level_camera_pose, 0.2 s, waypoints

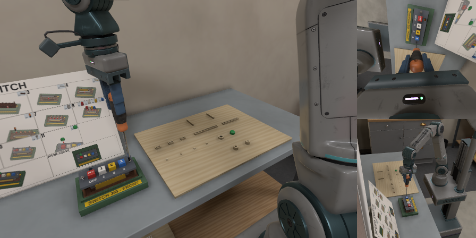R -154 187 399, 2 100 1, -68 0 73, 31. Camera 1270, -2 49 87, 100 4 0
R462547350502600501432500573031

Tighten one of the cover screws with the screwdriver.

R461547350502600500474501597022
